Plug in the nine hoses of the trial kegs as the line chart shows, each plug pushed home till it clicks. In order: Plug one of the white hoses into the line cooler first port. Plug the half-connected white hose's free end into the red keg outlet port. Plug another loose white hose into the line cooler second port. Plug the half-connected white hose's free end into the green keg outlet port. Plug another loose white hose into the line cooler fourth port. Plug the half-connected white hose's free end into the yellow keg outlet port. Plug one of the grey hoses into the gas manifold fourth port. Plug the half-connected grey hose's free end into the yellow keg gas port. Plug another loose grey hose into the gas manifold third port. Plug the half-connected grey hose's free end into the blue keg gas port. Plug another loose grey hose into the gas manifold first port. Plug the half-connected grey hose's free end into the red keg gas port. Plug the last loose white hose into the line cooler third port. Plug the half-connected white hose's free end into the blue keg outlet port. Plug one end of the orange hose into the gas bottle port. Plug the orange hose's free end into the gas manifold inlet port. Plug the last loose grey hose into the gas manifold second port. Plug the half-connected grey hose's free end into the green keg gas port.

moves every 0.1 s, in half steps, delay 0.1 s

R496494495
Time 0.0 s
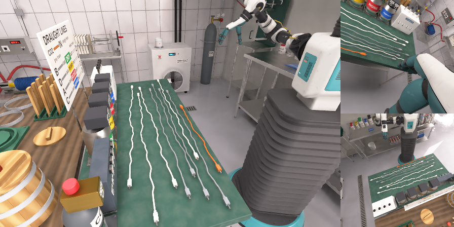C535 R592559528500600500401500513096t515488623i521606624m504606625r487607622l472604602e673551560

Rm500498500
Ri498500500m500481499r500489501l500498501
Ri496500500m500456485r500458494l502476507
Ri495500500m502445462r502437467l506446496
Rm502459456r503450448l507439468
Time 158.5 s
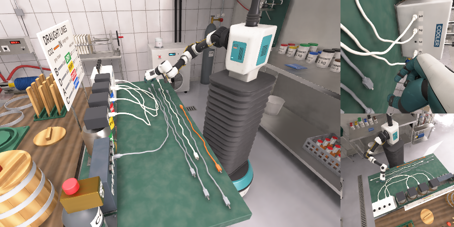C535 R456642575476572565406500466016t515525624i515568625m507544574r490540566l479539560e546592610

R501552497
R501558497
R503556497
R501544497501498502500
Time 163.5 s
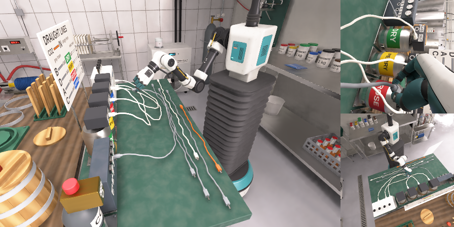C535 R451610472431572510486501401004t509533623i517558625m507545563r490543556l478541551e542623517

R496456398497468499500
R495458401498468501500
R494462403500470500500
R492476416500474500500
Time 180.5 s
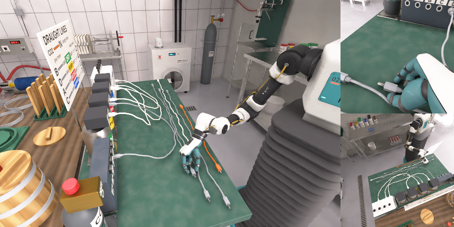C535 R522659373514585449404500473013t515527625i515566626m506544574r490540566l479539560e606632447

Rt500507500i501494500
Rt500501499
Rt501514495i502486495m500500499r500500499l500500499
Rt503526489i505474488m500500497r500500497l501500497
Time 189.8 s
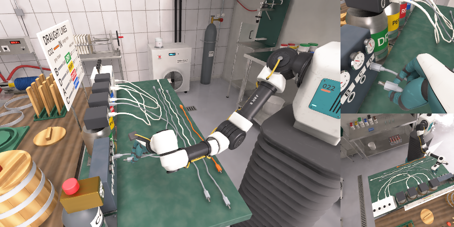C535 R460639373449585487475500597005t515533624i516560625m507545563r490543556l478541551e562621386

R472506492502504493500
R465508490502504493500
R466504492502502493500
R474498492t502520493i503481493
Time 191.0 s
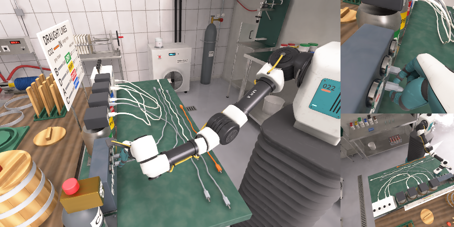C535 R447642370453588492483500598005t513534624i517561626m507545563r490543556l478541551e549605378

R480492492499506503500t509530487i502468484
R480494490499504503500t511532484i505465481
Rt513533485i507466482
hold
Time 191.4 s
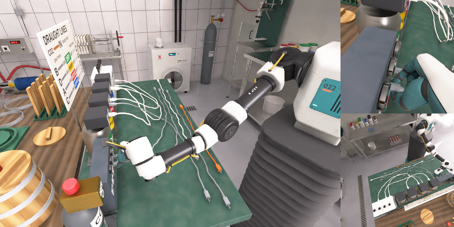C535 R445641369453588494488500599003t509535623i516560625m507545562r490543556l478541551e545598375

R490496495499500503500t509532485
hold
hold
hold
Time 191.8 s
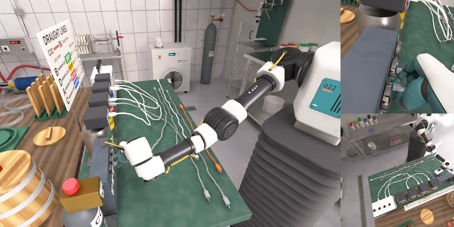C535 R444641369453588495489500599003t508535623i515561625m507545562r490543556l478541551e544597375

R497498499499488503500
R503498501499478503500t508525490i505473488
R503498501t502509497i501490497
R500498500500492500500t498500500i500501500
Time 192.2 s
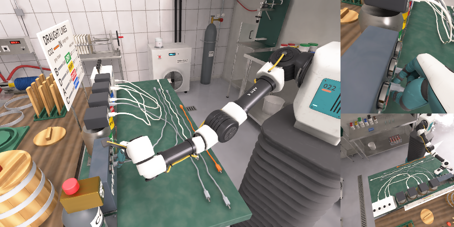C535 R445641369453588491482500598004t510535623i515561625m507545562r490543556l478541551e547603377

Rt498498499i500503500
Rt499496500i500505500
Rt504493500i500507499m500499505r500498504l500499504
Rt505493501i499505500m500499504r500499504l500499503
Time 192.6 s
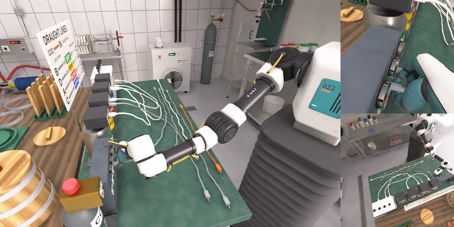C535 R444642369454588490479500598008t508532623i515564625m507545562r490543556l478541551e547604378

R506494500t505496501i499502500m500498507r500498507l501498505
Rt503499501m500499507l500500503
R506490500i500499500m500498504r500500504l500500503
R511482501m500500502r500500502l500500503
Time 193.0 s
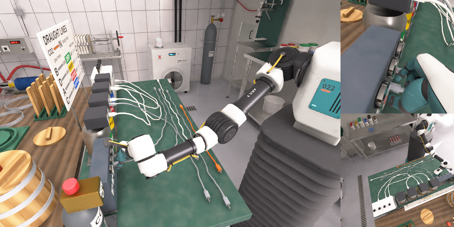C535 R445642369454588490478500598016t513525624i515569625m507543570r490541563l478540556e548604378

R520468504t501500500m500501502r500500502l500500502
R532458507i500499500m500501502
R548452512r500500501l501500501
R560452516504498499500m499500501
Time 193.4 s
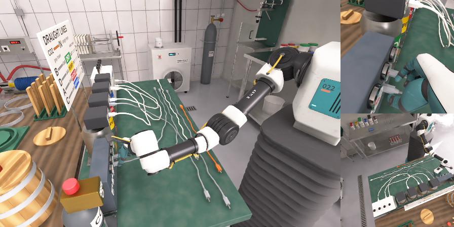C535 R448636370454588489478500598016t515526624i515569625m507543573r490541565l478540558e550608380

R557464519509490495500
R547480523517482493500l500499501
R540492527520478489500
R538498528523476486500
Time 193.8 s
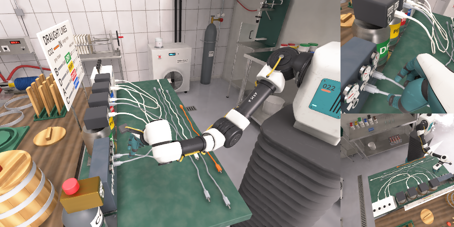C535 R459630374456590491472495596015t515526624i515568625m506543574r490541566l479540559e556616384

R536500528523474486500
R536500526523474486500
R536500526524474488500
R536500526524474488500
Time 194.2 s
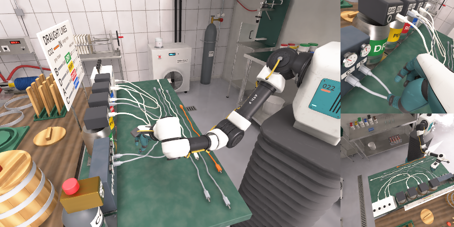C535 R467630380466594499454484587015t515526624i515568625m506543574r490541566l479539560e561621390

R536502528523474486500
R533500529523474486500
R531502530523474486500
R527502531522474489500
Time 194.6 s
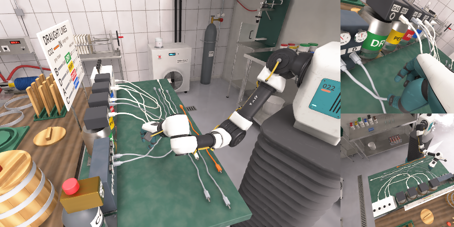C535 R474631387474596510436476573015t515526624i515568625m506543574r490541566l479539560e567626396

R526502534524474488500
R522504535523474486500
R520504536523474486500
R517504539521474487500
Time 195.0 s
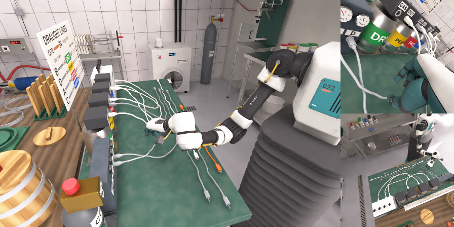C535 R479632394480596521421472555015t515526624i515568625m506543574r490541566l479539560e571629405

R515506539521474487500
R513506540524474488500
R513506540524474488500
R514506542523474486500
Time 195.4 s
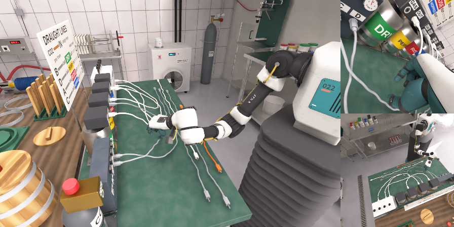C535 R482634403484593533410472534015t515526624i515568625m506543574r490541566l479539560e573630416

R513504540521474487500
R512504536520478489500
R511502526515484493500
R507502517509490495500
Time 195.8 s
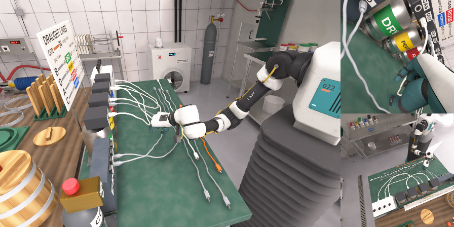C535 R484636412485588545404477513015t515526624i515568625m506543574r490541566l479539560e576629429

R504498505505494496500
hold
hold
R502498499
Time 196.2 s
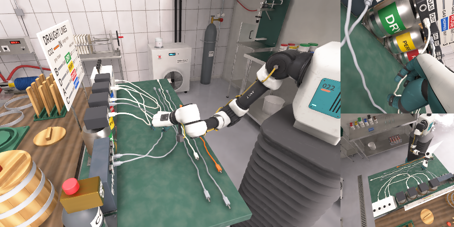C535 R484636414485586548402479507015t515526624i515568625m506543574r490541566l479539560e576628432

hold
B499499500
B498496500
B497492500
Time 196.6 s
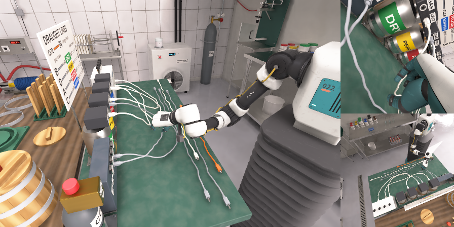C535 R485636415485586548402479507015t515526624i515568625m506543574r490541566l479539560e576628433

B495489500
B493486500
B492484500
B491481500
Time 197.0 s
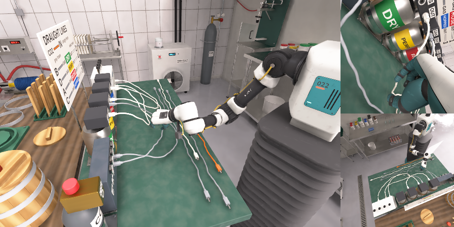C535 R483636420485586548402479507015t515526624i515568625m506543574r490541566l479539560e575628438

B489478499
B488475499
B487473500
B485470500
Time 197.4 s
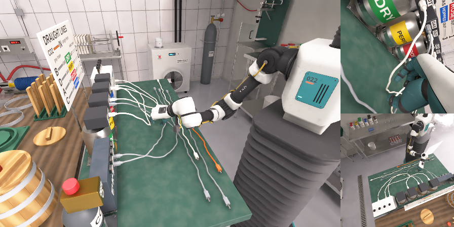C535 R481636431485586548402479507015t515526624i515568625m506543574r490541566l479539560e574628447

B484467500
B483465500
B483464499
B482462499
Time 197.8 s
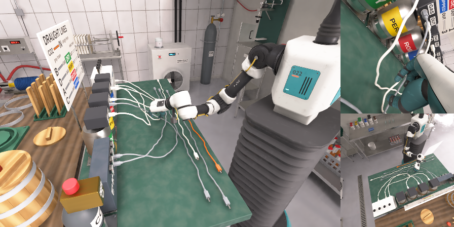C535 R479636446485586548402479507015t515526624i515568625m506543574r490541566l479539560e571628462

B481460499
B479459500
B479458500
B479456500
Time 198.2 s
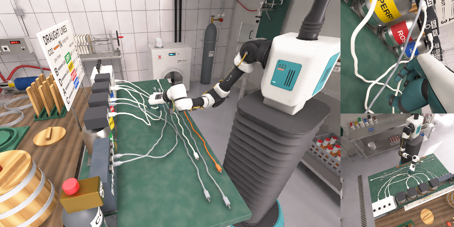C535 R475636465485586548402479508015t515526624i515568625m506543574r490541566l479539560e568628480

B479456499
B478455499
B478455499
B478455500
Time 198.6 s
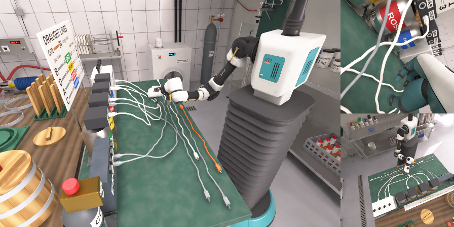C535 R472636486485586548403479508015t515526624i515568625m506543574r490541566l479539560e564628501

B478455500
B478455500
B478455499
B479456499
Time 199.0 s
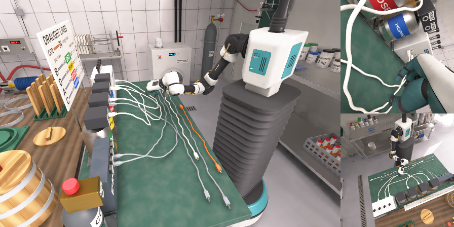C535 R468636507485586548403479508015t515526624i515568625m506543574r490541566l479539560e560628521

B480458499
B480459500
B480460500
B481461500
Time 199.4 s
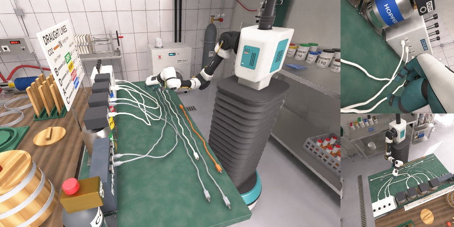C535 R465636526485586548403479508015t515526624i515568625m506543574r490541566l479539560e557628541

B482463499
B483465499
B484467500
B485470500
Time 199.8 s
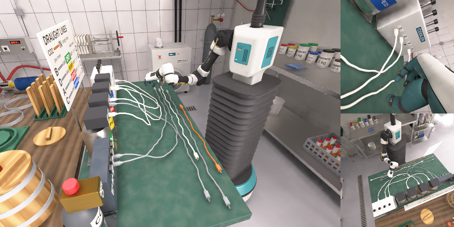C535 R462636544485586548403479508015t515526624i515568625m506543574r490541566l479539560e554628559

B487472500
B488475499
B489477500
B490480500
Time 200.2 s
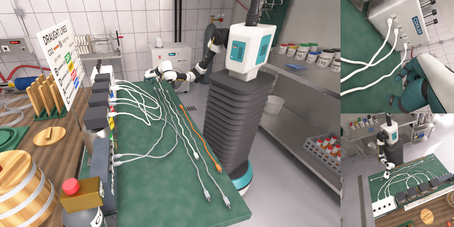C535 R460636556486586548403479508015t515526624i515568625m506543574r490541566l479539560e552628572

B491482500
B493485499
B495489500
B496492500
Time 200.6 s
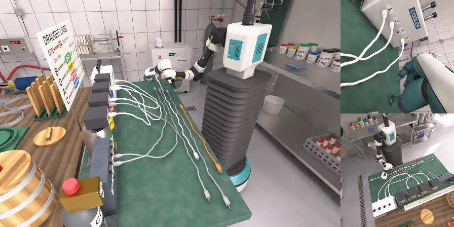C535 R458636564486586548403479508015t515526624i515568625m506543574r490541566l479539560e550628580

B497495500
hold
hold
hold
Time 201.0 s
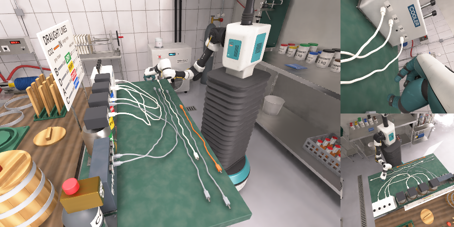C535 R458636566486586548403479508015t515526624i515568625m506543574r490541566l479539560e550628583

hold
hold
hold
R505498503504496499500
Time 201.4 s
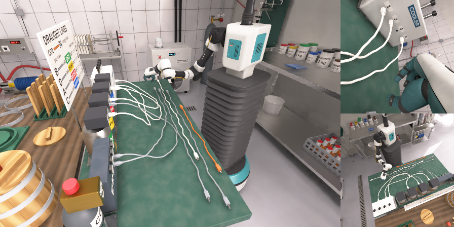C535 R458636566486586548403479508015t515526624i515568625m506543574r490541566l479539560e550628583

R511502507507492496500
R518508515512484492500
R523512524518478490500
R526512529523472486500
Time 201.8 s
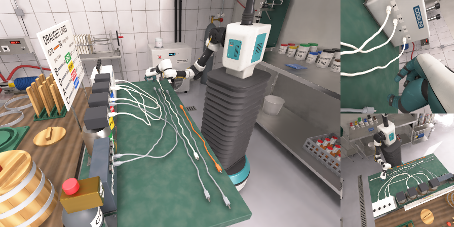C535 R460638569485584553402483499015t515526624i515568625m506543574r490541566l479539560e552627587

R528514529523472486500
R528514527523472486500
R525514526521474487500
R521510519516482491500
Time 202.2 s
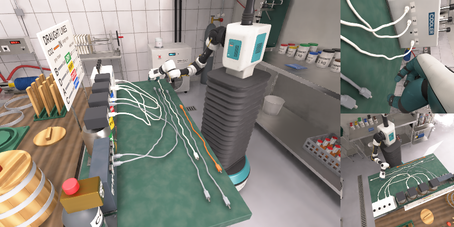C535 R465641575481576563403494477015t515526624i515568625m506543574r490541566l479539560e556623600

R514506510511488494500
R506500504505494496500
hold
hold
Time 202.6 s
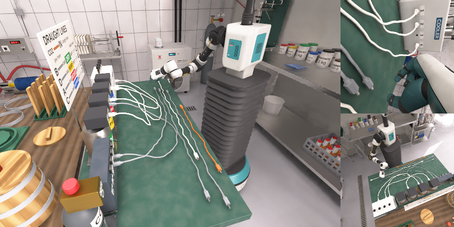C535 R467642578479572566405500469015t515526624i515568625m506543574r490541566l479539560e558619607

hold
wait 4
R499514496t501503499i501497499l500500499
R499534496t501510498i501490498m500501498r500500498l500501498
R501552497501502502500t500504499i500496499m500501500r500499500l500500499
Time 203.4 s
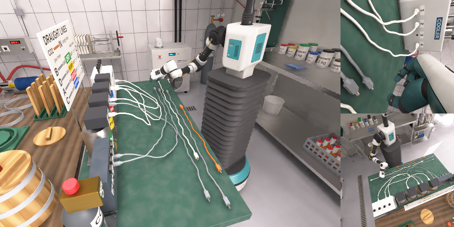C535 R467643578479572566405500470014t515526624i515568625m506543574r490541566l479539560e559619606

R501558497t501511497i501490497m500500498r500500498l501500499
R501556497t499496501i499504501m500500502r500500502l501500501
R499546498500500500500
R500530500t499493502l500500501
